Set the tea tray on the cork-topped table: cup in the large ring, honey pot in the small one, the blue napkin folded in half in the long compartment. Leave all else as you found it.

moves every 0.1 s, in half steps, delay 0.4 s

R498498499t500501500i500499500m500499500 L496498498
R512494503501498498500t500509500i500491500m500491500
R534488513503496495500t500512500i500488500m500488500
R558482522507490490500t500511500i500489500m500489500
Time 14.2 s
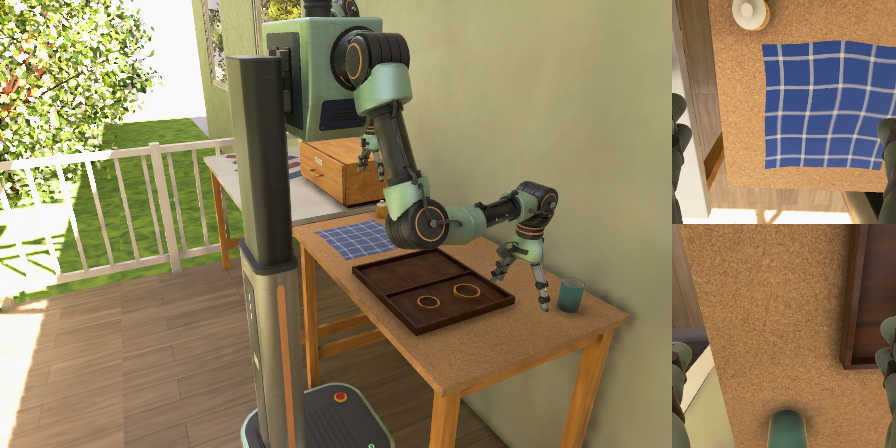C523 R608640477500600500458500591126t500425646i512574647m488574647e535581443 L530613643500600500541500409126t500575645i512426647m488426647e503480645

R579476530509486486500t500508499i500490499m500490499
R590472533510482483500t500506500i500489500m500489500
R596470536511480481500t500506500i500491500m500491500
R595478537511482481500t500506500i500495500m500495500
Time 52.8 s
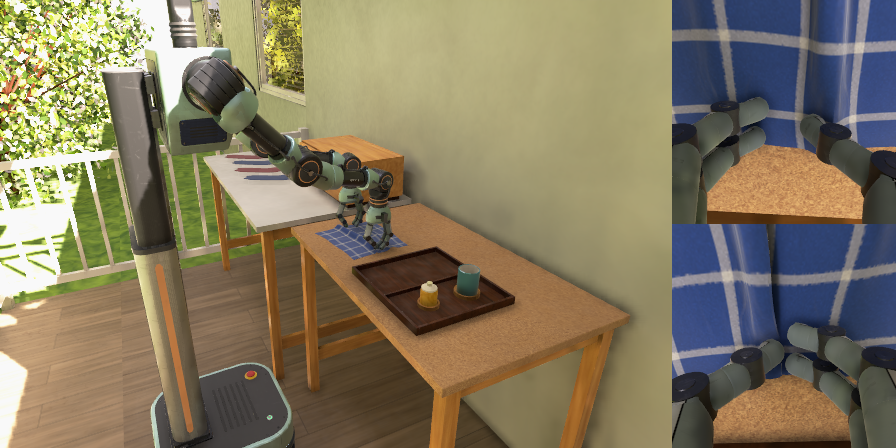C523 R532661588500600500590499544016t500483644i512518646m488515646e471578541 L510659635501600500410501456037t500527646i512474647m488472647e435579614

R498488499 L495496497
R498490499
L496498498
hold
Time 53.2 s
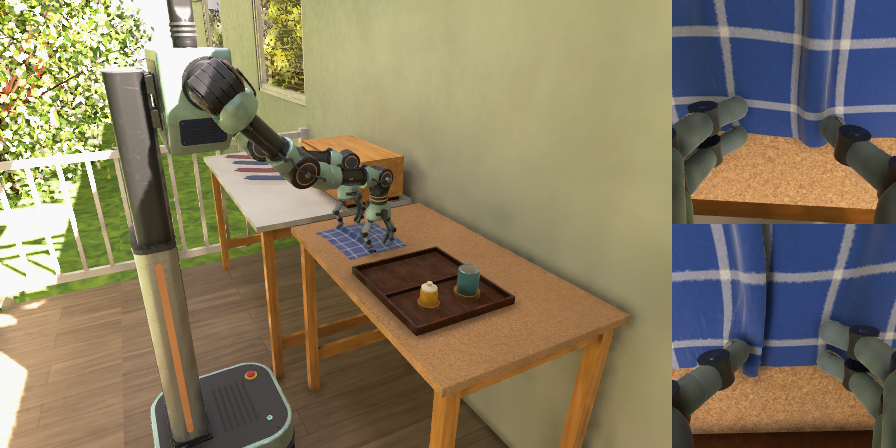C523 R532659588500600500590500544049t500466645i512532646m488532646e470579541 L509657634501600500410501456050t500534646i512467647m488466647e433581613

hold
hold
R495498497t500506500i500495500m500494500 Lt500495500i500505500m500505500
R493500497t500512500i500489500m500488500 L498500499t500493499i500505499m500505499
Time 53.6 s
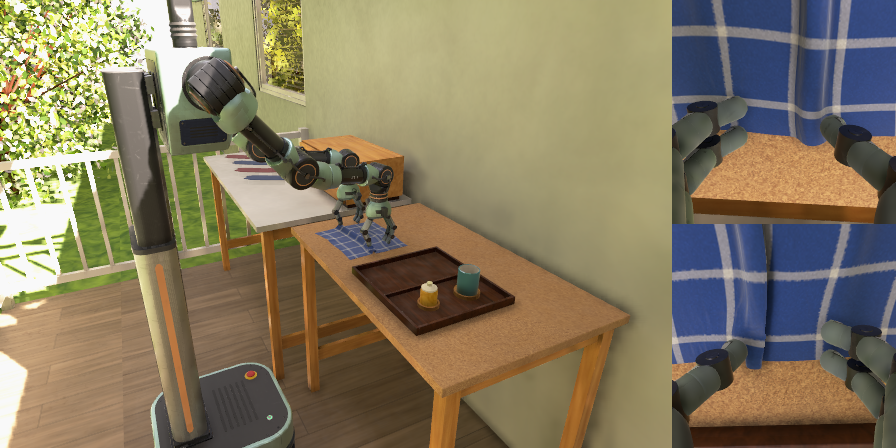C523 R532657588500600500590500544051t500466645i512533646m488533647e470579541 L508657634501600500410501456051t500534646i512467647m488466647e433581613

R492504494i500489500 L498504499t500497500i500503500m500503500
R494506495501500498500t500506499i500495500m500495499 L496506498t500494498i500505499m500505499
R493508497t500503500i500498500m500497500 L496510498t500501500i500501500m500501500
R493510497t500505499i500497499m500496499 L496512498t500501500
R493510497t500512497i500491498m500490498 L497510501501500498500t500502501
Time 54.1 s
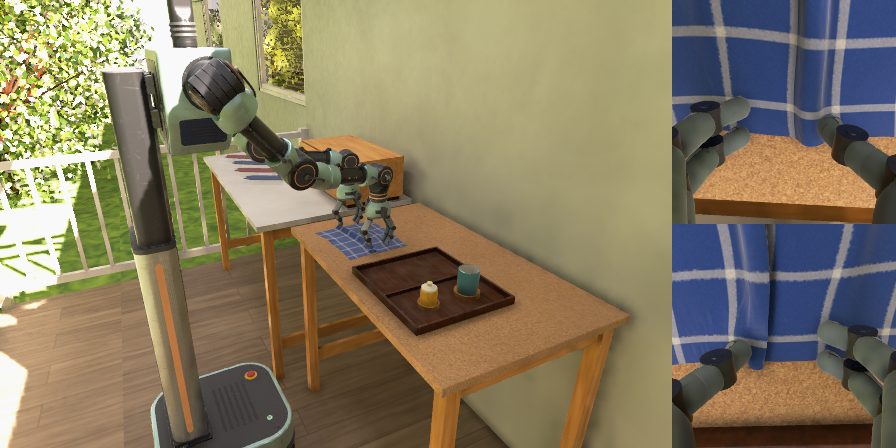C523 R531658588500600500590500544036t500473646i512527646m488526647e469580541 L508657634501600500410501456042t500530645i512471646m488470646e433581613

R495510496t500502500i500499500m500498500 L497510501
R496508498t500496501i500501501m500502501 L496508498
R498504499 L498504499
hold
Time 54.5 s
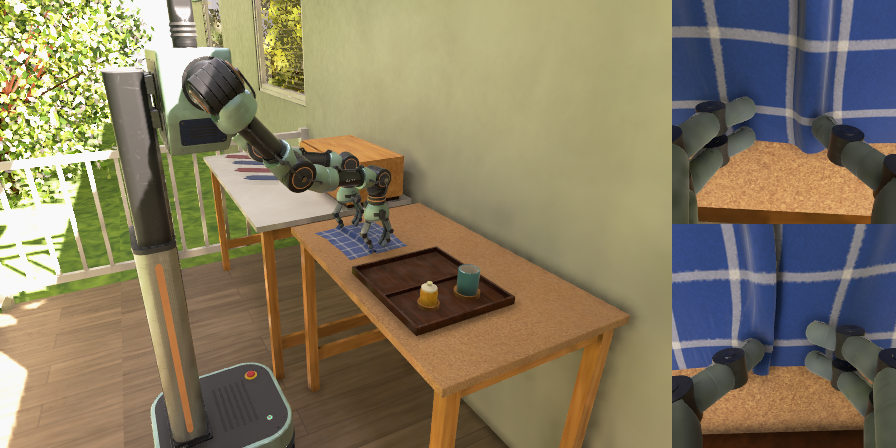C523 R530660587501600501590499544025t500479645i512522646m488521646e468581540 L508660634501600500410501456040t500529645i512472646m488472646e433581613

R497500497
Rt500498501m500502500
hold
Rt500493501i500504500m500507500 L496502498t500505500i500495500m500496500
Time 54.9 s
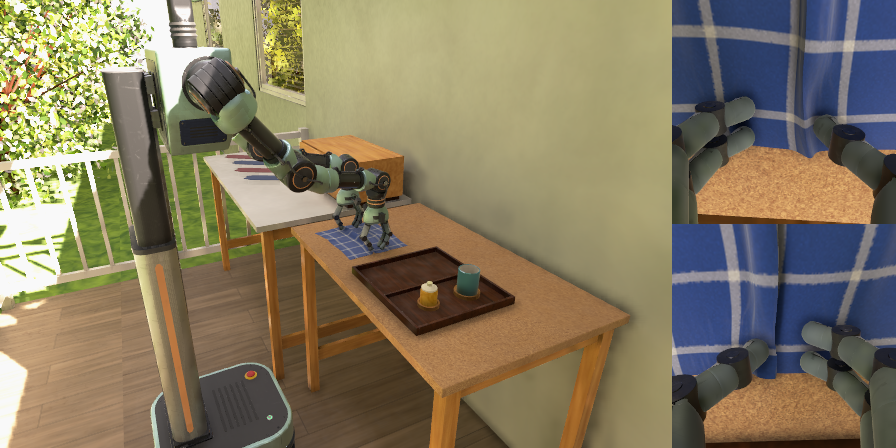C523 R530662587501600501590499544023t500480645i512521646m488519646e468581540 L508662634501600501410501456041t500530645i512472646m488472646e433580614

R496504498t500482500i500513500m500515500 L496504498t500510500i500491500m500492500
R496506498t500476500i500515500m500516500 L496506498t500511500
Rt500476500i500514500m500513500 L496506498t500512500m500493500
Rt500481500i500511500m500510500 Lt500511501m500494501
R497506497t500487500i500509501m500508501 L495506497t500510501
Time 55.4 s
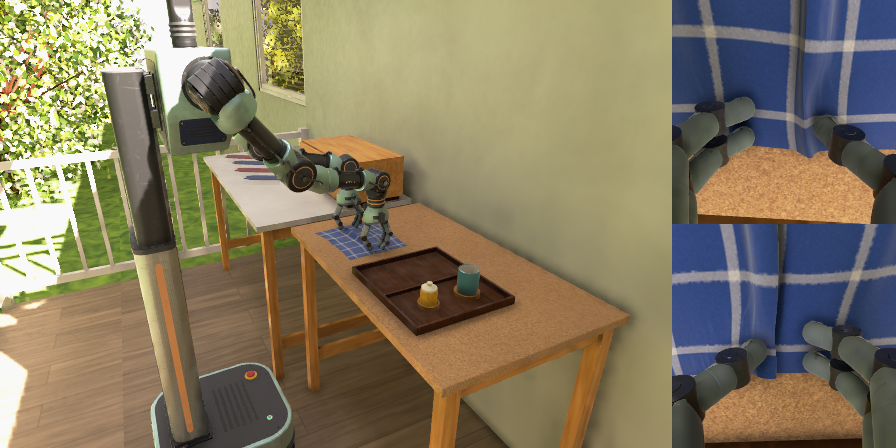C523 R530662587501600501590499544028t500478645i512523646m488523646e468581540 L508662634501600501410501456043t500530645i512470646m488470646e433580614

Ri500508501m500507501 L495508497m500495501
Rt500504500i500499500m500499500
Rt500517499i500492499m500492499 Lm500495501
Rt500527497i500485498m500484498
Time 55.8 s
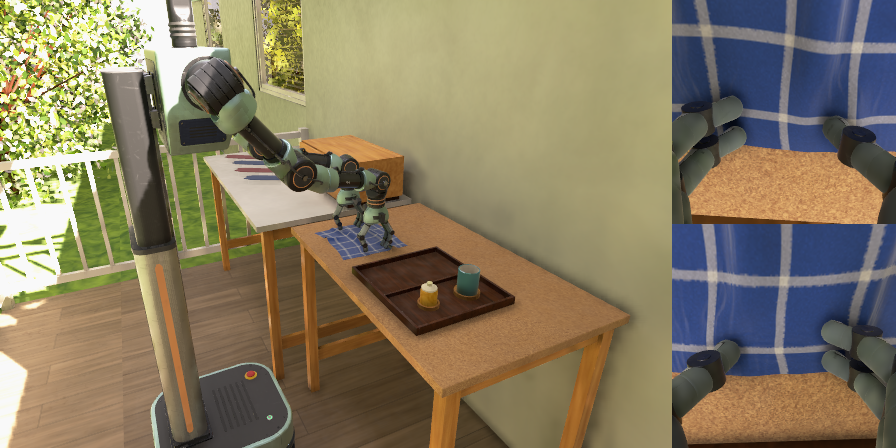C523 R530662587501600501590499544059t500459645i512534646m488535646e469580541 L509662634501600501410502456055t500537645i512464646m488466646e434580614

R499506497t500530496i500481497m500481497
Rt500523497i500486498 Lt500507501
Rt500512498m500492499 Lm500495500
Rt500505500i500497501m500496501
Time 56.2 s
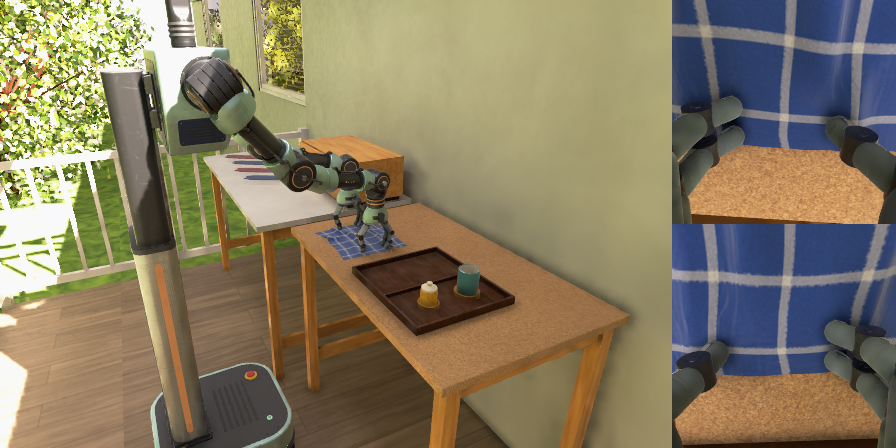C523 R530662587501600501590498544064t500454645i512535646m488536646e468580541 L509662634502600501410502456057t500538645i512464646m488464647e434579614

Rt500501501i500500502m500499502 Lm500495500
Rt500500502i500501502m500501502
Rt500496502i500507502m500507502 Lt500501500i500501500m500501500
R500502500500500500500t500486502i500519502m500519502 Lt500495500i500504500m500505500
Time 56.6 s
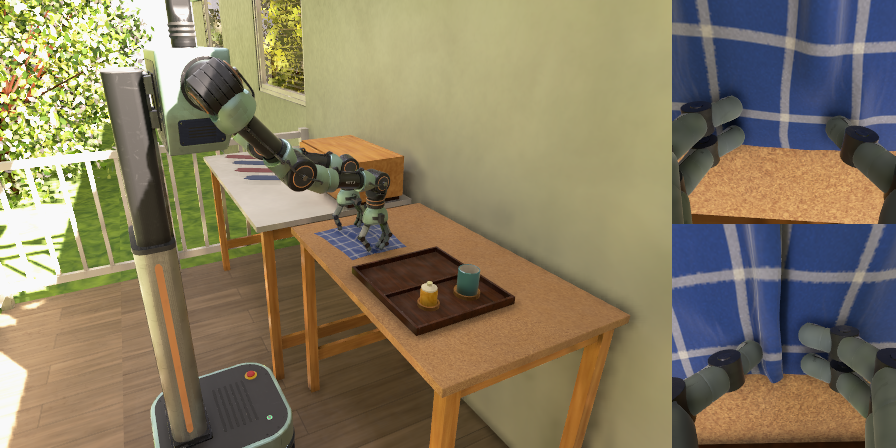C523 R529662587500600500590500544023t500477642i512517643m488518643e469580541 L509662634502600501410502456058t500538645i512464646m488463647e434579614

Rt500479502i500527502m500526502 Lt500491499i500507499m500508499
Rt500479501i500526501m500525501 Lm500509499
Rt500482500i500524500m500523500 Li500504500m500508500
Rt500487499i500520499m500520499 Lt500495500
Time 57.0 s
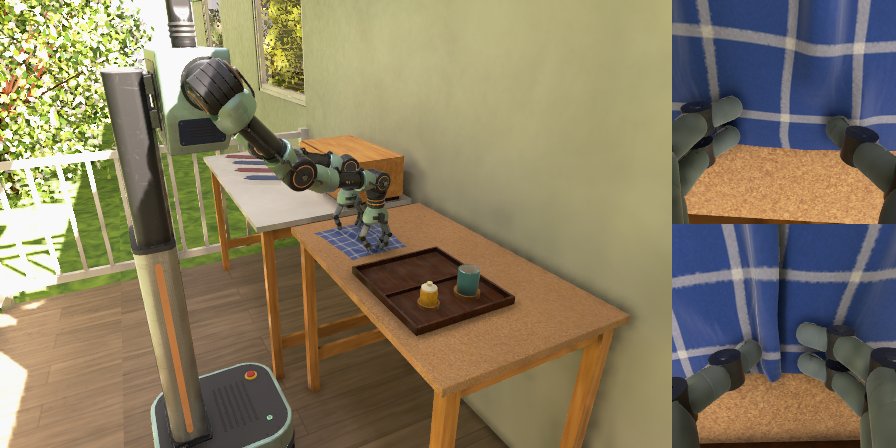C523 R530662587501600500590499544027t500475644i512519645m488519645e469580541 L509662634501600501410501456058t500538645i512464646m488461646e434579614

Ri500517499m500517499 Li500500501
Ri500511499m500511499 Lt500497500m500503500
Rt500496500i500505500m500505500 Lt500497500m500502500
R499502497t500501501i500500501m500497501 Lt500498500i500499500m500501500
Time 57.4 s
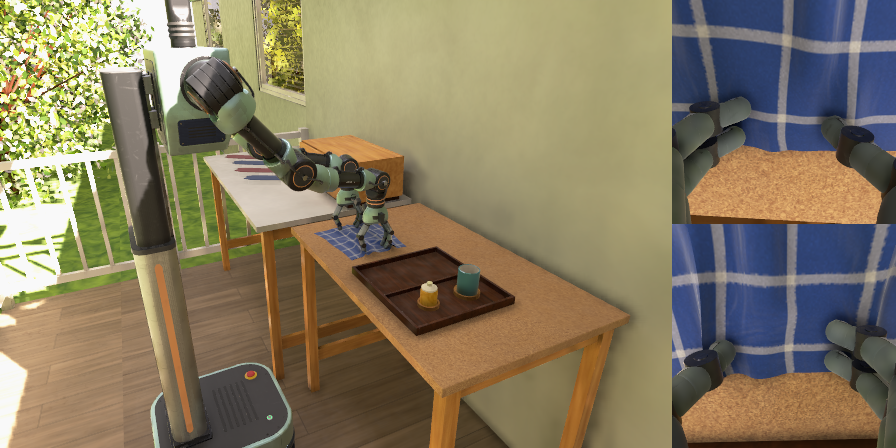C523 R529662587501600500590499544071t500454646i512542646m488542646e469580541 L508662634501600501410501457049t500534645i512470646m488465646e434579614

Ri500498501m500495501
Rm500494501 Li500498500
Rt500502500i500498500
hold
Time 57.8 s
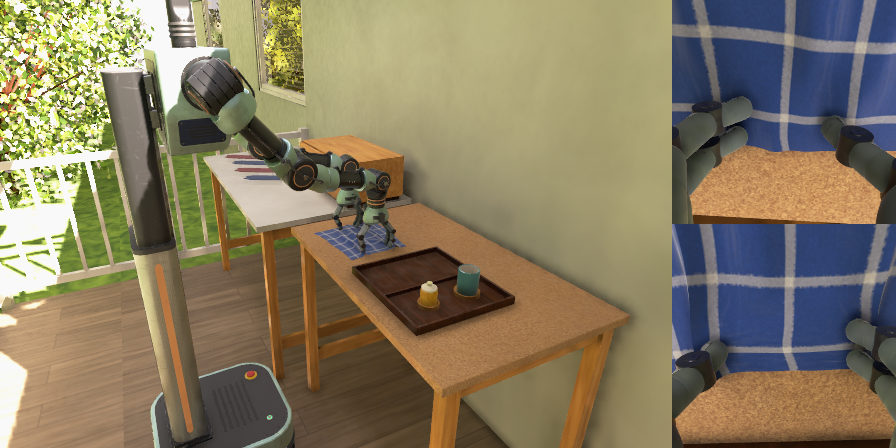C523 R530662587501600500590499544082t500452645i512550646m488553646e469580541 L508662634501600501410501456049t500535645i512470646m488467646e434579614

Lt500499500
Lm500500501
R496502498
R496496498 L496502498i500498501
R499490497 L495494497t500500501i500497501m500498501
R498488499 L495490497t500501500i500496500m500498500
R498488499 L496490498i500497500m500498500
R496492498 Lt500501500
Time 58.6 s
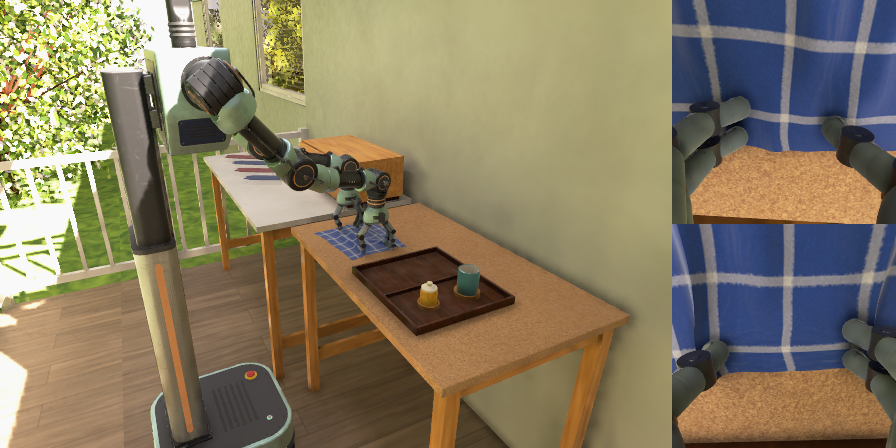C523 R530662587501600500590499544079t500452646i512548646m488550646e469580541 L508662634501600501410501456050t500535645i512469646m488467646e434579614

Rt500499500i500497500m500498500
Rt500508500i500489500m500490500
Rt500509500i500488500m500488500 L498498499
Rt500509500i500495500m500490500
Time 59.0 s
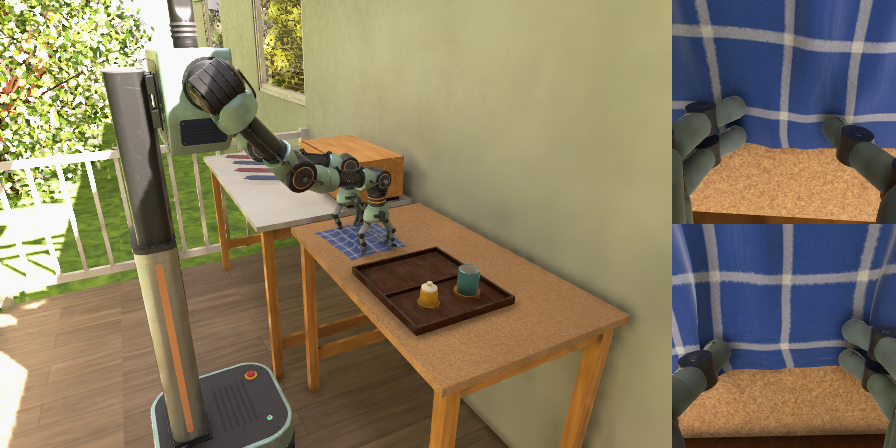C523 R530660587500600500590500544077t500453646i512547646m488547647e468581540 L508661634501600501410501456053t500536645i512465647m488465647e433581613

Rt500504500i500495500
Rt500501500i500499500m500499500
Rt500501500i500498500m500499500
Lt500498500i500502500m500502500
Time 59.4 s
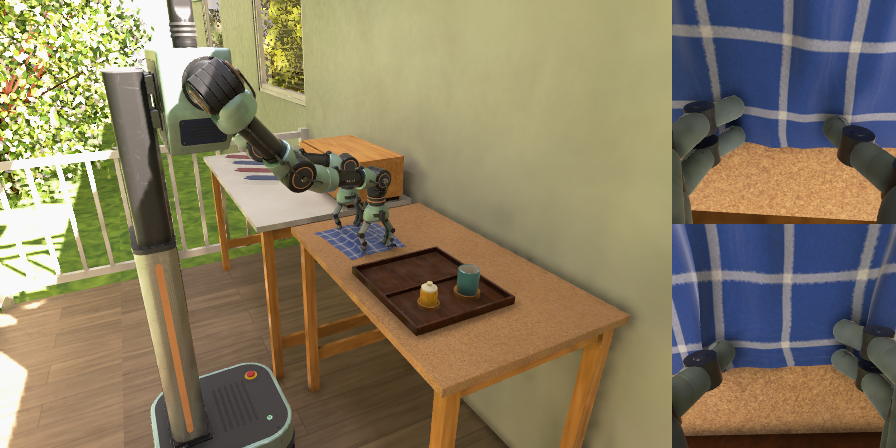C523 R530660587500600500590500544064t500459646i512539646m488540647e468581540 L508661634501600501410501456054t500536645i512465647m488465647e433581613

R497498501t500506499i500495500m500495499 Lt500494499i500505499m500505499
R497498503t500503500i500497500m500499500 Lt500498500i500502500m500502500
Rt500506499i500496499m500495499
R498498499t500499500i500501500m500501500
Ri500501500 Lt500501500i500499500
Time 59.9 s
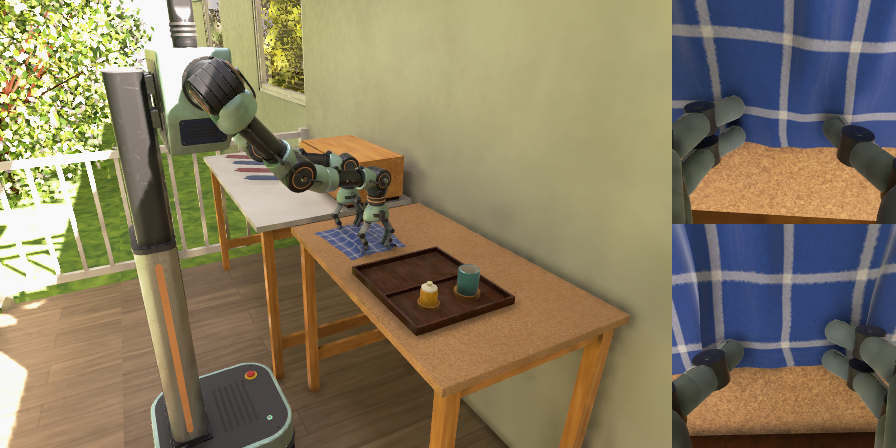C523 R530660587500600500590500544053t500464646i512535647m488534647e468581541 L508661634501600501410501456051t500534645i512466647m488466647e433581613

R498500499
R498504499 L496500498
R499508497 L496504498
R499510497 L496510498
R496508498 L498508499
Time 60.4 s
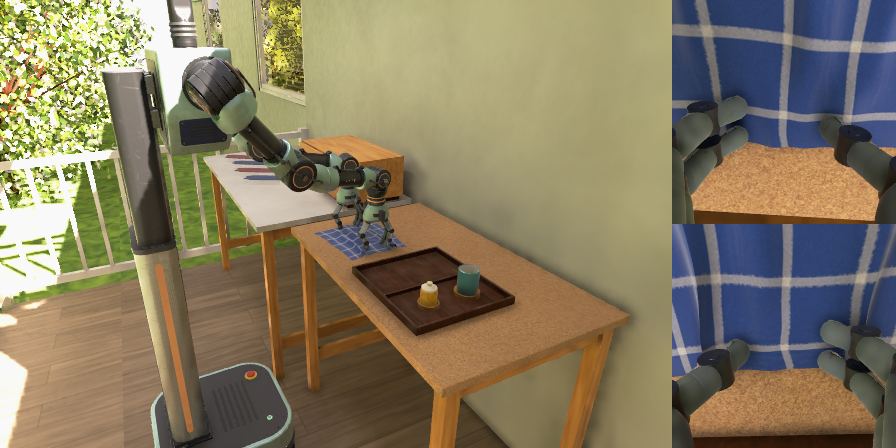C523 R530660588500600500590500544050t500466645i512533646m488533646e468580541 L508661634501600501410501456050t500534645i512467647m488467647e433581613

R496504498 Lm500499500
hold
Lt500500501
Ri500500501m500501501
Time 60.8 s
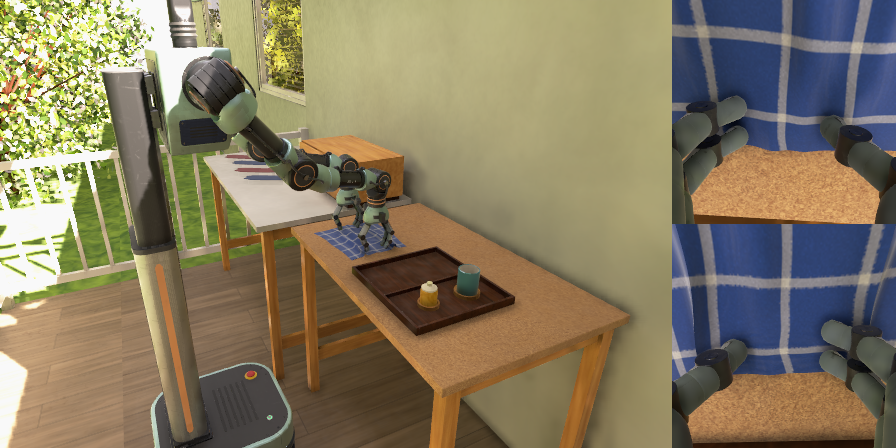C523 R530662588501600500590499544051t500465645i512533646m488533646e469580541 L508662634501600501410501456051t500535645i512467647m488467646e433581613

R496506498t500500501 Lt500500501
L498506499
R496508498m500502501 L498508499m500499501
Rt500501500i500501500
hold
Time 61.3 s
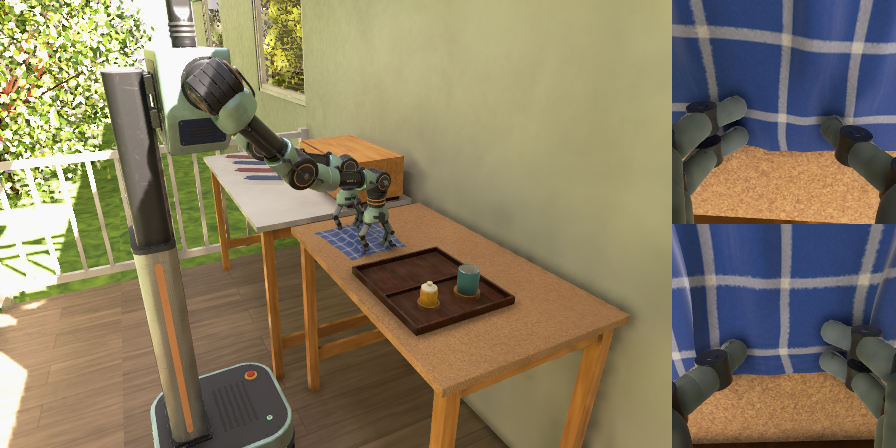C523 R530662588501600500590499544051t500465645i512533646m488533646e470579541 L508662634501600501410501457050t500534645i512466646m488467646e434580614

Rm500503500 Lm500498500
Lt500501500
Ri500502500
L498508499500500500500
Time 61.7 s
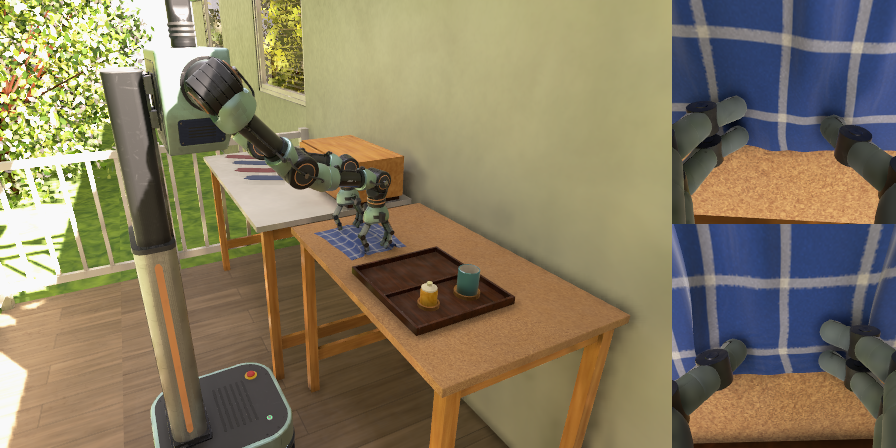C523 R530662588501600500590499544051t500465646i512533646m488533646e470579541 L508662634501600501410501457050t500534645i512467646m488467646e434579614

Rm500503501
Lm500497501
Lt500500501
hold
Ri500502501
Rt500509500i500492500m500493500 Lt500492500i500508500m500508500
Rt500512500i500488500m500488500 Lt500488500i500512500m500512500
Rt500503500i500488500 Lt500491500i500512500m500512500
Rt500499499i500488500m500488500 Lt500500499i500512500m500499500
Ri500490500m500487500 Lt500494498i500501499m500502499
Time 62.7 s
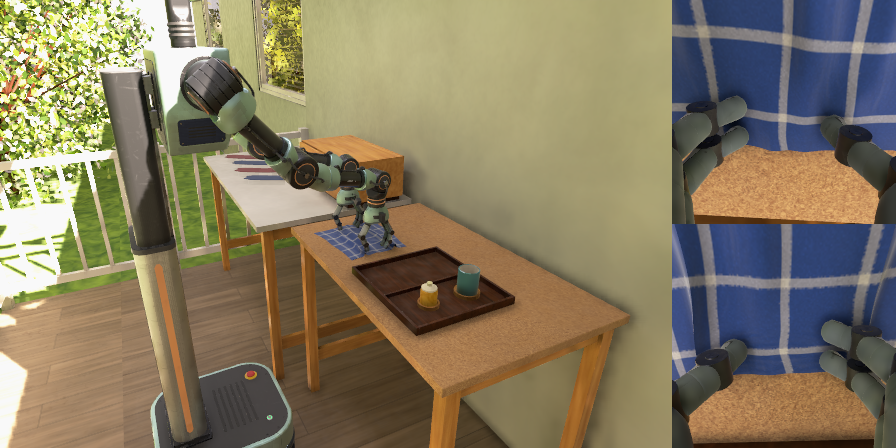C523 R530662588501600500590499544051t500465645i512533646m488533646e470579541 L508662634501600501410501457050t500535646i512467646m488467647e434579614

Rt500507499i500499499m500498499 Lt500488497i500504498m500506498
Rt500514498i500497498m500495498 Lt500481496i500507498m500510498
Rt500519496i500493497m500491497 Lt500480495i500508497m500511497
Rt500518495i500492497m500489497 Lt500484496m500509498
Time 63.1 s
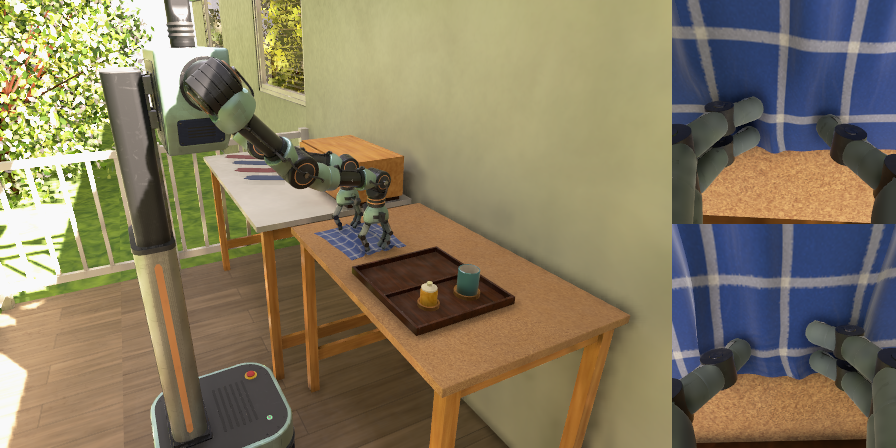C523 R530661588501600500590499544039t500467646i512522647m488525647e470579541 L508662633500600500410500457038t500532646i512479647m488475647e435579614

Rt500513496i500493498m500490497 Lt500491498i500506499m500509499
Rt500508499i500494499m500490498 L495502497499500502500m500508499
Ri500495499m500491498 Lt500496500i500505500m500507499
Rt500504500i500495500m500492499 Lt500496500i500505500m500507499
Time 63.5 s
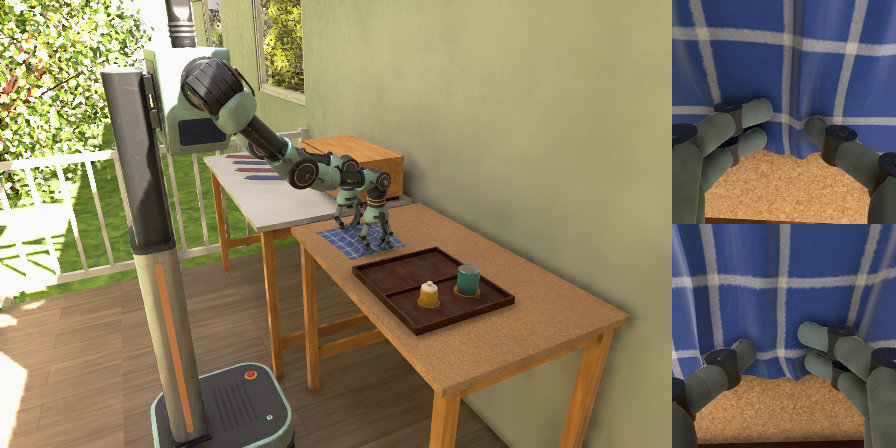C523 R530662588501600500590499544025t500476644i512516645m488521646e470579541 L508662634501600501410501457018t500519643i512486644m488482645e434579614

Rt500504499i500495499m500492499 Lt500496499i500505499m500507499
Rt500504499i500495499 Lt500496499i500505499m500507499
Rm500494499 L494502499
Rt500502500i500497500m500496500 Lt500498500i500502500m500504499
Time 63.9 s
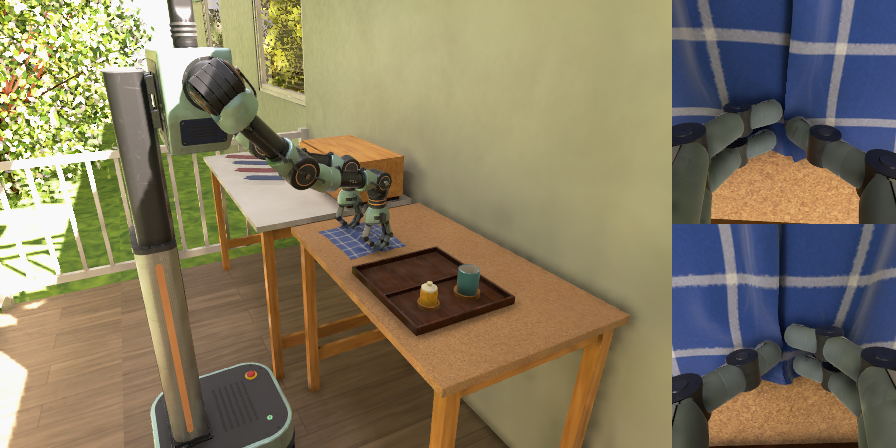C523 R531662588501600500590499544002t500490641i512507643m488511643e470579541 L509662634500600501410501457002t500509641i512492643m488489643e435579614

Rt500501500i500498500m500497500 Lt500499501m500503500
Rt500500501i500499501m500499501 L494502499t500500501i500500501m500502500
R495496496t500496501i500505501m500504501 L494496499t500505502i500495502m500497501
R495488496t500487503i500514502m500513502 L494490499t500514503i500486503m500488502
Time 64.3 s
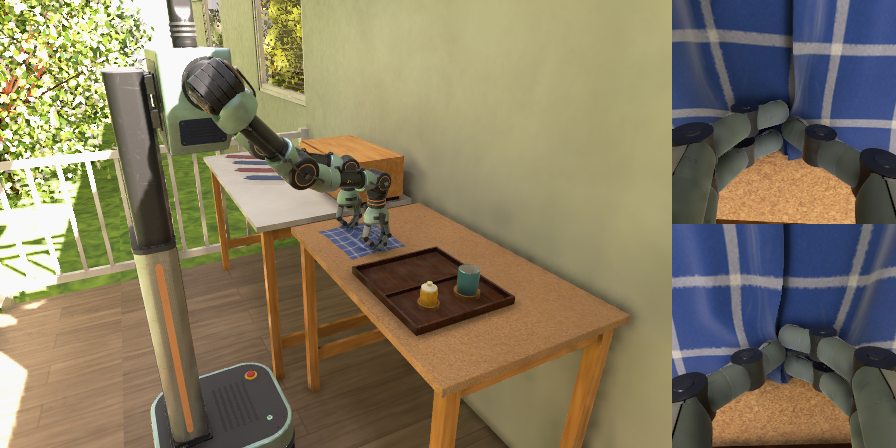C523 R531662588501600500590499544000t500492642i512505644m488507644e470579541 L509662634501600500410501457000t500507641i512495643m488492644e434579614

R496484498t500481503i500521502m500519502 L496484498t500519503i500480502m500482502
R496484498i500518502m500516502 L496484498t500516502i500483501m500484501
R496490498t500491501 L496488498
Lm500496500
L498498499
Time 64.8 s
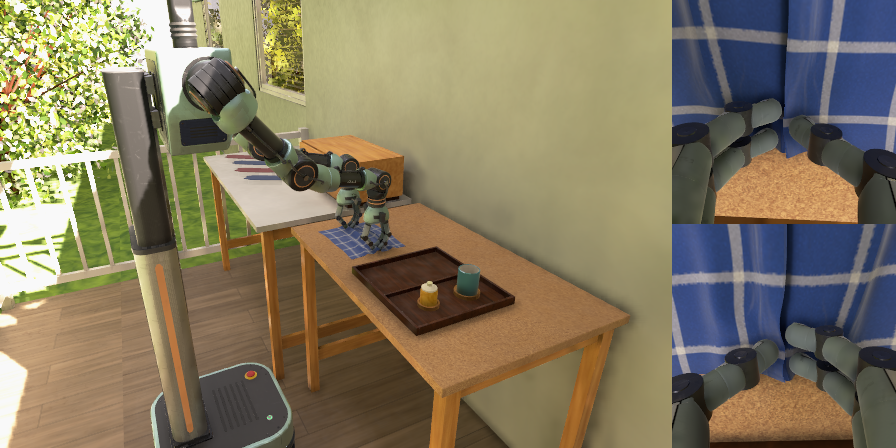C523 R530661588500600500590500544019t500481644i512516646m488517646e469580541 L508661634500600500410500457019t500519644i512483646m488483646e433580613

hold
hold
hold
hold
